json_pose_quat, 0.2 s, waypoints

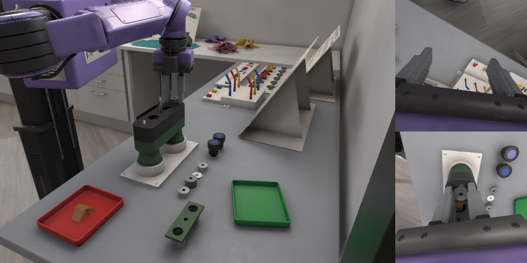R 418 -210 1008, 0 0 -100, 100 -6 0, 25. L 345 98 1114, 0 0 -100, 0 100 0, 94. Base. Camera 546 -909 1269, -8 89 -46, 99 10 2
{"right": {"position": [0.418, -0.210, 1.008], "rotation": [0.001, -0.728, -0.685, 0.001], "gripper": 0.025}, "left": {"position": [0.345, 0.098, 1.114], "rotation": [0.000, 0.000, -1.000, 0.000], "gripper": 0.094}, "base": [0.000, 0.000, 0.000]}

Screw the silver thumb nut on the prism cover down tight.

{"right": {"rotation": [0.001, -0.763, -0.646, 0.001], "gripper": 0.021}}
